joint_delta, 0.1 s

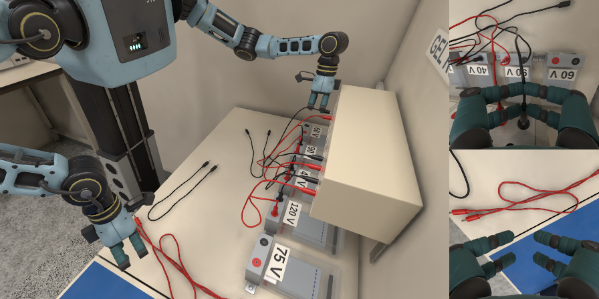R joints -10 94 -41 131 45 -46 85, 278 -343 88, 14 0 -99, 89 -44 13, 24, tips 19 -20 109, 19 20 109, -19 20 109, -19 -20 109. L joints 45 33 -33 74 54 -99 -72, 554 275 189, 2 -14 -99, -1 99 -14, 0, tips 19 5 106, 19 -5 106, -19 -10 107, -19 10 107. Torso joints 884. Base. Camera 582 -470 580, -36 69 -63, 89 45 -2

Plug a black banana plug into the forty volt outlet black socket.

R501498501499502499497499t500500500i500500500m500501500r500500500 L507495498486498503495501t500487488i500519479m500521478r500478478 B500500500
